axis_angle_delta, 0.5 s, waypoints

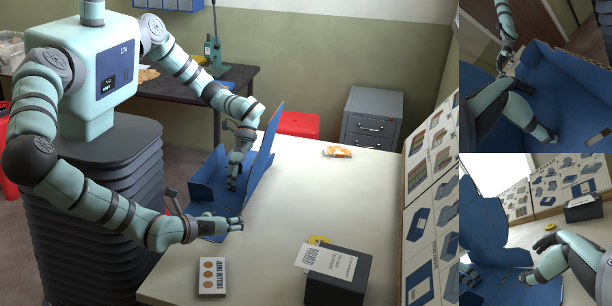R 503 -189 829, -2 93 -37, 100 2 0, 51, tips 13 8 105, 17 71 105, 4 70 105. L 449 37 793, 1 -3 -100, -7 100 -3, 81, tips 13 10 102, 18 -89 104, 4 -90 105. Base. Camera 802 -1000 1462, -30 83 -47, 94 35 2

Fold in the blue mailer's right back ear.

right position: 7.9 4.0 -2.0; rotation: -0.41 0.06 -0.91 0.5; gripper: 5.1; thumb: 0.0 0.0 -0.1; index: 0.0 0.0 0.0; middle: 0.0 0.0 0.0
left position: 0.0 0.0 -1.3; rotation: 0.41 0.75 0.51 0.7; gripper: 7.2; thumb: 0.3 -0.5 0.1; middle: -0.2 0.4 0.2
base: 0.0 0.0 0.0
